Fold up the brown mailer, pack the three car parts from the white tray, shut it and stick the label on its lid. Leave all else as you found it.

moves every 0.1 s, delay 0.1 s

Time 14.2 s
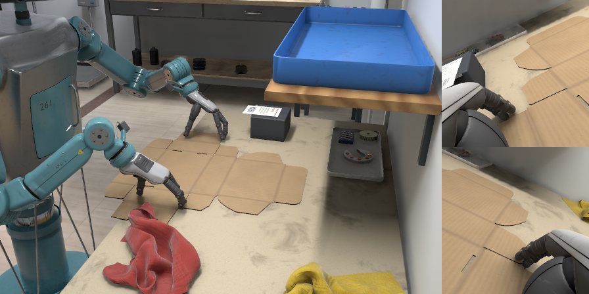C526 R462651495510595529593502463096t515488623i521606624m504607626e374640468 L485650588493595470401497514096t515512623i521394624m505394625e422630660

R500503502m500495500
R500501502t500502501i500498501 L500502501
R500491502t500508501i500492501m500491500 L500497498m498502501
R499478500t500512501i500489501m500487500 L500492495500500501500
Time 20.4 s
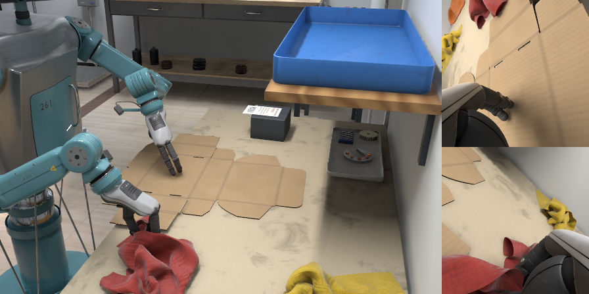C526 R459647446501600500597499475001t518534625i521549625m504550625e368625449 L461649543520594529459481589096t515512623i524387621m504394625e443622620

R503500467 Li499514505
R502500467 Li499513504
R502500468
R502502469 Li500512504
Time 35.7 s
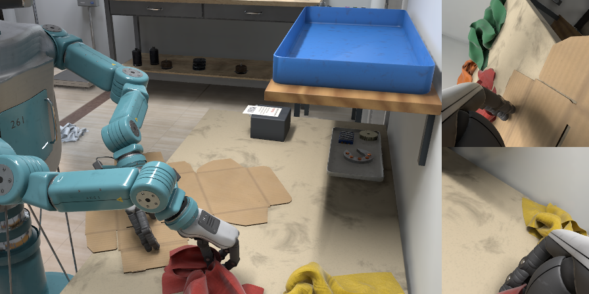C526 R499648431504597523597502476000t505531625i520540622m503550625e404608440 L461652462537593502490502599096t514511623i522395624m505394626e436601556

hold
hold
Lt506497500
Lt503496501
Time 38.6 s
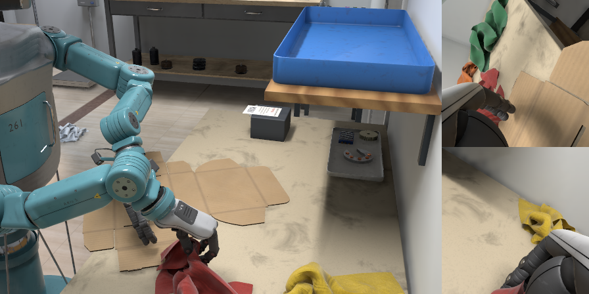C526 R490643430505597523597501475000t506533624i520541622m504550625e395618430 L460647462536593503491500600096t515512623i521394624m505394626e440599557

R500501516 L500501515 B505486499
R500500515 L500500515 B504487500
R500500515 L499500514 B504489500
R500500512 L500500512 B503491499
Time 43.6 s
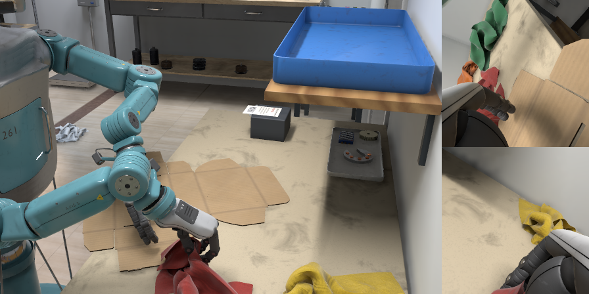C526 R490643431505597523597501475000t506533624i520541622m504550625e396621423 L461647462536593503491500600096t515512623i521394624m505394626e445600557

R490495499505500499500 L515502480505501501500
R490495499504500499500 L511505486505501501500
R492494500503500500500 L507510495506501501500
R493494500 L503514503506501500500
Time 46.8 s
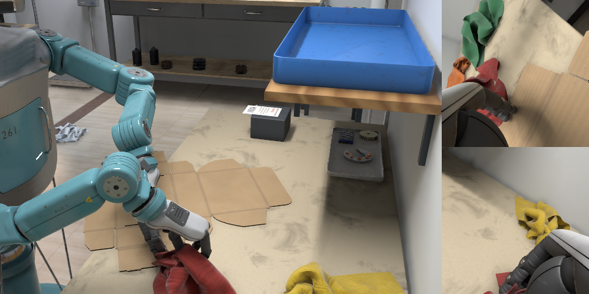C526 R486643427505597523597501475000t505536624i520543623m504551626e393622420 L467650455534594509492493599096t515512623i524398625m505396626e442598546

R506515493 L499507502i503509502m500498500
R503508496 L499507503504501500500i503508502
Li502506502
Li502502501
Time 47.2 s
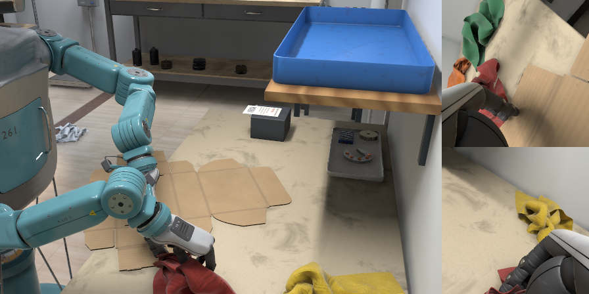C526 R488648425504597523597502475000t505536624i520543623m504551626e393622421 L467650455534593509493494600096t515512623i524402627m504394626e441598546

L500508503i502501501
Li502501500
Rt512527489i498488494 Li501500500
Rt511516494i500499499m500499497 Li501500500
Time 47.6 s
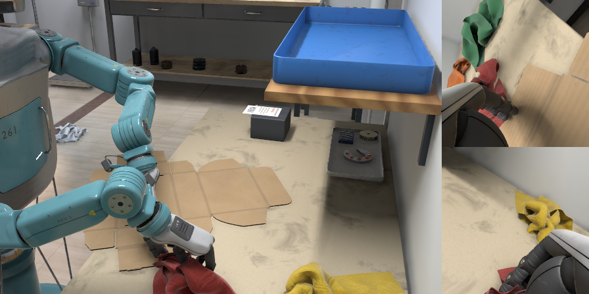C526 R488648425505597523597501475000t505536624i520543623m504551626e393622421 L467650455534593509493493600096t515512623i524399626m504394626e442598546

Rt510493501i501521504m500516500 Li501500500
Rt509477501i501533503m500527499 Li501500500
Rt506473501i500533501m500525500 Li501500500
Rt502481500i499519499
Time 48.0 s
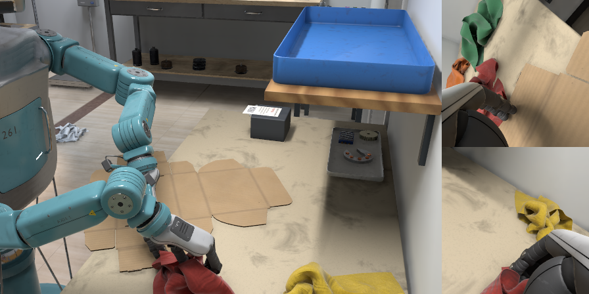C526 R488648425505597523597501475029t514525625i522567626m504571626e393622421 L467650455534593509493493600096t515512623i522396625m504394626e442598546

Rt500493500i499509499 Li501499500
Rt500499500 Li501499500
Ri500501500
Li501500500
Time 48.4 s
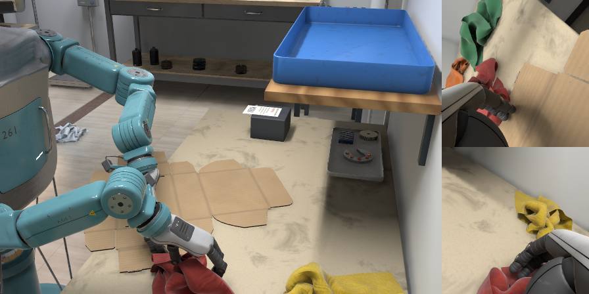C526 R488648425505597523597501475052t515513624i521580625m504580626e393622421 L467650455534593509493492599096t515512623i521395624m504394626e442598546

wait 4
R501500500
hold
R500498500
R500491502 Li501502501
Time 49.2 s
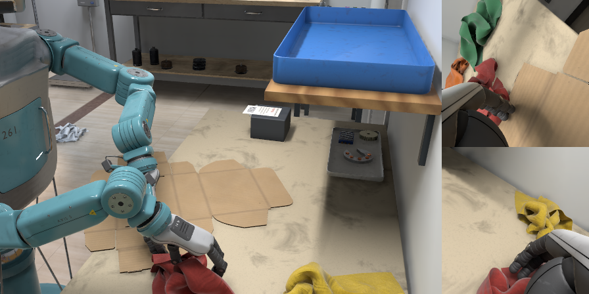C526 R488647425505597523597501475052t515513624i521580625m504580626e393622421 L467650455534593509493492599096t515512623i521394624m504394626e441598546

R501483505
R502480507
R502480507
R502479507
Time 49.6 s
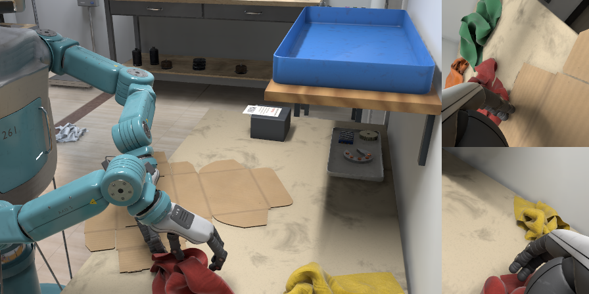C526 R488641427505597523597501475052t515513624i521580625m504580626e395621421 L467650455534593510493492599096t515512623i521394624m504394626e441598546

R501480507 Li502502501
R501488504
hold
hold
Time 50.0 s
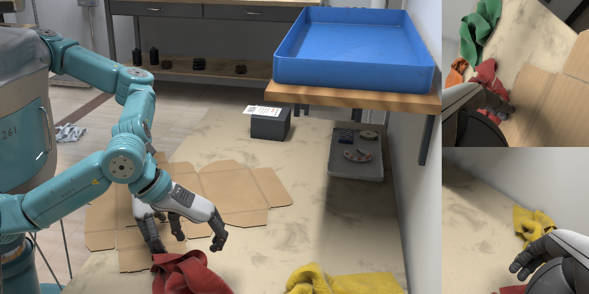C526 R489634429505597523597501475052t515513624i521580625m504580626e397618421 L467650455534593510493492599096t515512623i521394624m504394626e441598546

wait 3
R501501499 Li503502501
hold
R501500499
hold
hold
R496504507495484499500 L500501502
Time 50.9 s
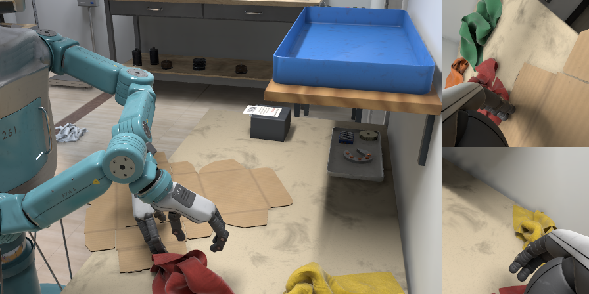C526 R489634429505597523597501475052t515513624i521580625m504580626e398617421 L467650455534593510493492599096t515512623i521394624m504394626e441598546

R491507514491469499500 L500496501
R489511516490468499500 L497495500501499500500
R491513515492474499500 L492494497499499500500i499500500
R493518514496485500500 L487498496497499500500i498499500
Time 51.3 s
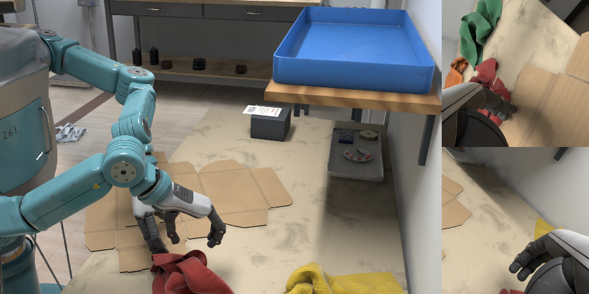C526 R486636433500599513600499507052t515513624i521580625m504580626e396618420 L467649455534593511493491599096t515512623i524396625m504394626e442597546

R495522511499495500500 L485503495496499500500i498498499
R498522507 L490507498497500500500e500504503
R499520502 L496509501e500503502
R500519500 L499510503e500503502
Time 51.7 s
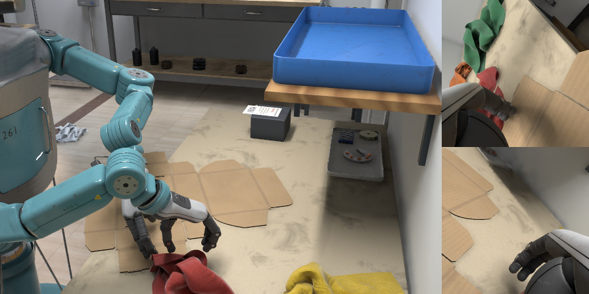C526 R483644438499600509598499521052t515513624i521580625m504580626e394622421 L461649454534594507492496600096t515512623i521397625m504394626e441599546

R500519500 L499511503
R500512500 L500510503
L501508502502500501500i502497499
Rt500495501
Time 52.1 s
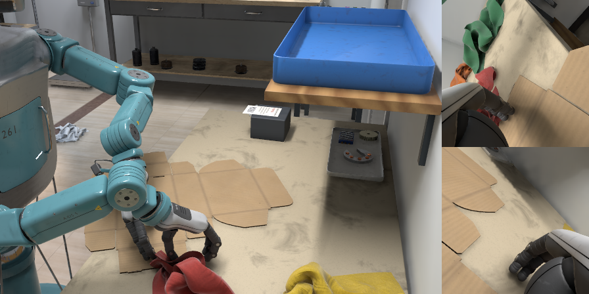C526 R484650438499600509598499521048t515517624i521580625m504580626e393623422 L461651454535594504492498600096t515512623i519395624m504393626e442600548

Li503498500
Rt500494501 Li504498500
Rt500500501i500497500m500497499
Rt500503500i500495500m500495500 Li504500500m500501499
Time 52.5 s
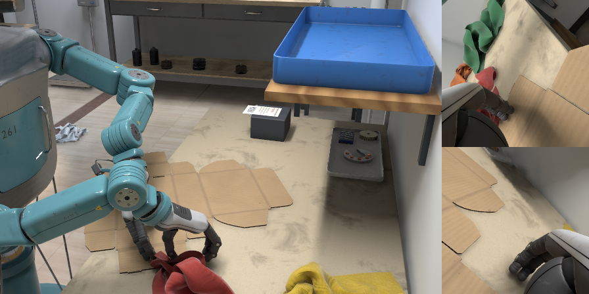C526 R484650438499600509598499521048t515517624i521580625m504580626e393623422 L461651455534594504492498600096t515512623i519393624m504393626e442600548

Rt500504500i500495500m500495500 Li504500500
R500506500t500504500i500495500m500495500 Li505499500
Ri500495500m500495500 Li505499500
Rt501504500i500495500m500495500 Lm500500501
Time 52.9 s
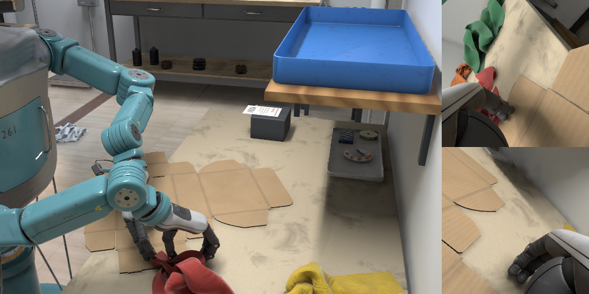C526 R483650438499600509598499520041t515519624i521575625m504575625e393623422 L461651454534594504492499600096t515512623i520394624m504394625e442600548

Rt501505500i500495500m500495500 Li505500500
Ri500495500m500495500
Rt501502500i500495500m500495500 Li505501500
Rt501501500i500495500m500495500 L500508500i505501501
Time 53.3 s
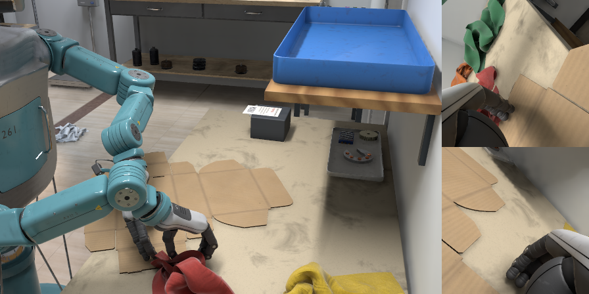C526 R483650438499600509598500521034t514520625i521568625m504568625e393623422 L461651455534594504492499600096t515512623i521393624m504394626e442600548

Ri500495500m500495500 Li505502501
Ri500495500m500495500
Ri500495500m500495500
Ri500495500m500495500 Li505502501
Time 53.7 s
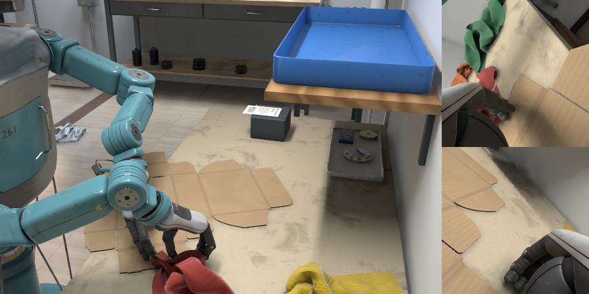C526 R483650438499600509598499521028t514519625i521562625m504562625e393623422 L461651455534594504492499600096t515512623i521393624m504394626e442600548

Ri500495500m500495500
Ri500495500m500495500
Ri500495500m500495500 Li505502501
Ri500494500m500495500
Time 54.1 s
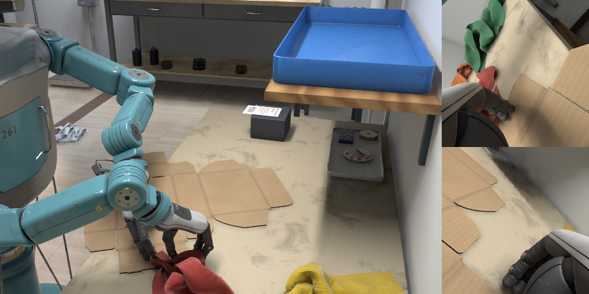C526 R483650438499600509598499521022t514519625i521556626m504556625e393623422 L461651455534594504492499600096t515512623i521393624m504394626e442600548

Ri500494500m500494500 Li505503501
Ri500494499m500494500
Rt501506499i500497499m500499499
Rt501514498i500494498m500498498
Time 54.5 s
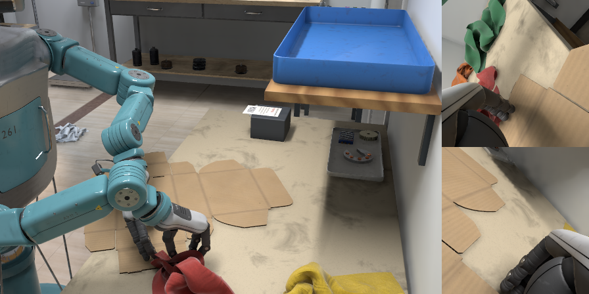C526 R483650438499600509598499521015t514520625i521549625m504549626e393623422 L461651454534594504492499600096t515512623i521394624m504394626e442600548

Rt502522496i499491496m500496497
Rt503525494i499489495m501494497
R502503500t502520495i499491496m501493498
R505502501
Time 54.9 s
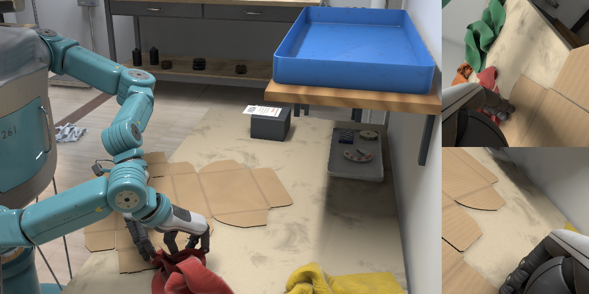C526 R483651438498600509598500521001t515529624i520542623m504547624e393624422 L461651454534594504492499600096t515512623i521394624m504394626e442600548

R509502503t502519494i501492496 Li505504501
R511502504t502521494m500494497
R512503505
R513505505t503522493
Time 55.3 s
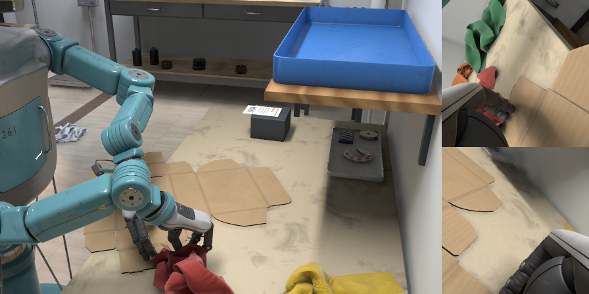C526 R486650439499600509598500521000t514528624i520538620m505545624e395622423 L461651454534594504491499600096t515512623i521394624m504394626e442600548

R514504505t504523493 Li505505502
R515504505
R516502505500500499500 Li505508502
R517501505 Li505508502
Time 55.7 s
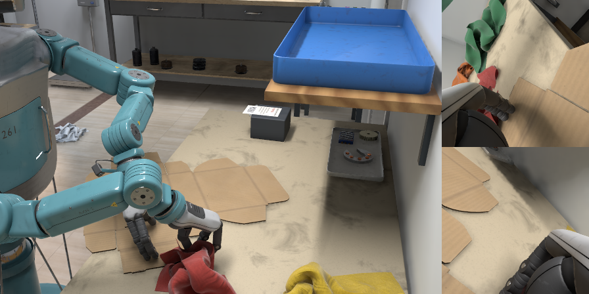C526 R490651441498600509598500521000t512530624i519536619m504546625e399620426 L461651454534594504491499600096t515512623i521394624m504394626e442600548

R517500505 Li505509502
R517500505 Li505511503
R518499505 Li505512504
R518499505i500499499 Li506513504
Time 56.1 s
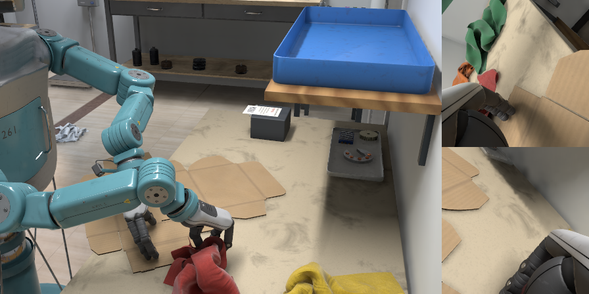C526 R496651443498600509598500521000t513529624i520536620m504546625e404616430 L462651454534594504491499600096t515512623i520397624m504394626e442600548

R517499504 Li506510502
R512500503 Li507509502
Li507506501
R504499500 L498510502
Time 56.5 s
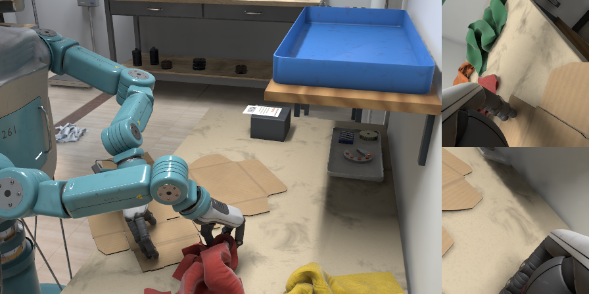C526 R501651444498600509598500521000t514529624i519536620m504545625e408611434 L462651454535594504491500600096t515512623i520402626m504394626e442600548

Li507505501
Li507506501
hold
Li508506501
hold
R500498499t504529490i499494497m501492496 L499505502i507507502
R495494498501500499500t504530489i499493496m501492495 L501496502
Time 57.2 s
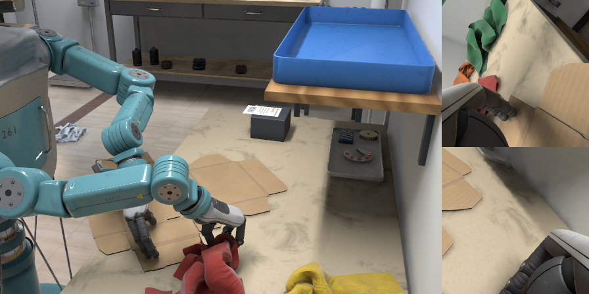C526 R501651444498600509598500521000t514529624i519536620m504545625e408611434 L462651454535594504491500600096t515512623i521401626m504394626e442600548

R493492496503500500500 L509492502i505508502
R494493495505500502500t505529489 L522493502502502501500i503507501
R496495495507500503500 L531496502500502502500i497494499
R497496495507500503500 L534500502499501502500i495487497
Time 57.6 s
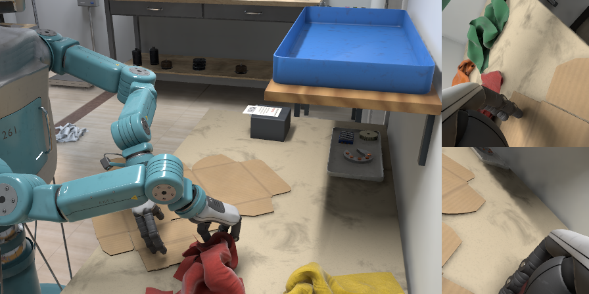C526 R498648443497599514598500521000t513533624i520538621m506545625e406613431 L468648455533594505493497600096t515512623i527409628m504394626e442598548

R497497495506500502500 L528503502499501501500i495487497
R496497496504500502500 L517509504500501500500i497493498
R496497498 L507514506
R497497499 L502517507501500500500i499499500
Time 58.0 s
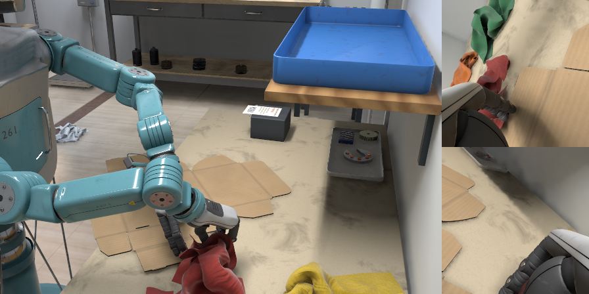C526 R497647442493597522598502521000t513533624i520538621m506546625e407611430 L477650457531595504494497600096t515512623i522394624m504394626e442598547

R497498499 L500518508502500500500
R498499498 L501523509
R498498498 L501525510i501503501
R499495499 L502524509506499501500i502504502
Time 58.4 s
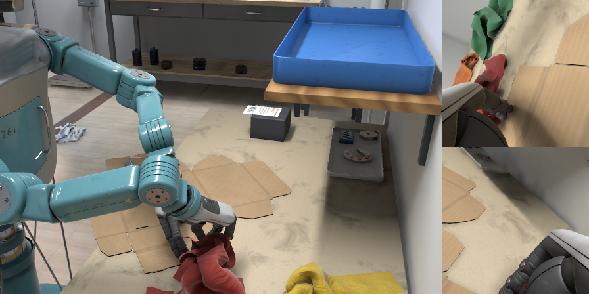C526 R495645441494597522598502521000t513533624i520538621m506546625e406611429 L477652458533595501495501600096t514513623i519391623m502392625e442600549

R500494499 Li503505502m503503501
R501492499 Lt504500500i503506502
R501491499 L503524508i504508503m504504501
R501490499 Li504509504m505505502
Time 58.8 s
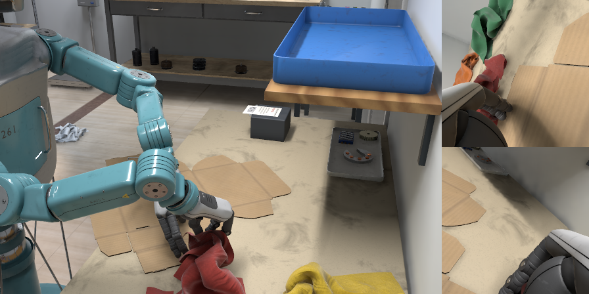C526 R494642441493597522598502521000t513533624i520539621m506546625e405612428 L477652458533594501495501600096t512512623i519389622m502391624e442601550

R502489499 Lt505499501i504510504m505505502
R502488499 Lt506499501i505511504m505506502
R501488499m499489493 Li505511504
R500489499 Lt506498501
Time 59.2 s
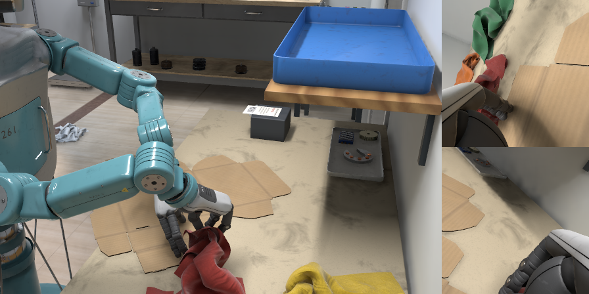C526 R494638441494597522598502521000t512535623i520539621m506548626e405611428 L477652458533594500495502600096t513513622i520392623m503392625e442601550

R500492499 Li504511504m504506502
Rt506525489 Lt506497501
Li504512504m504506502
Lt507496501
